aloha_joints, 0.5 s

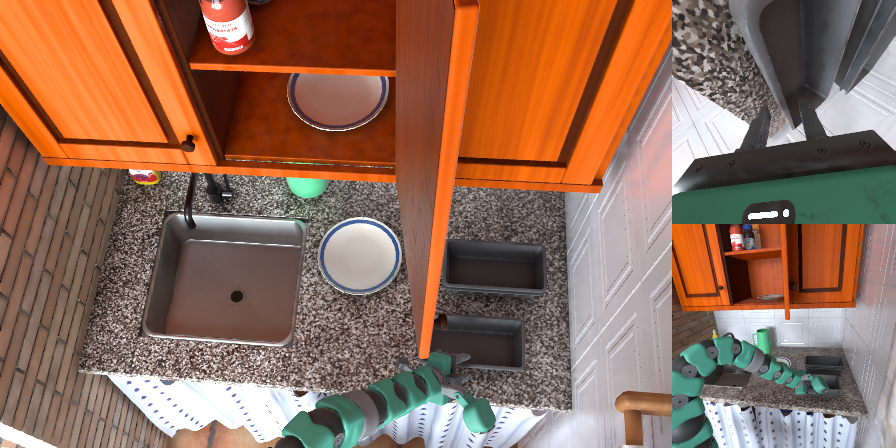R joints 34 1 -9 33 33 0 43, 451 -338 80, 47 -57 -68, 82 0 57, 40. Torso joints 183. Camera -39 -207 1844, 43 10 -90, 10 -99 -7
[0.588, 0.014, -0.156, 0.582, 0.568, -0.002, 0.746, 0.36, 0.183]

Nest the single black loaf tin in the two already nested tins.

[0.599, 0.030, -0.141, 0.578, 0.559, -0.018, 0.737, 0.36, 0.183]
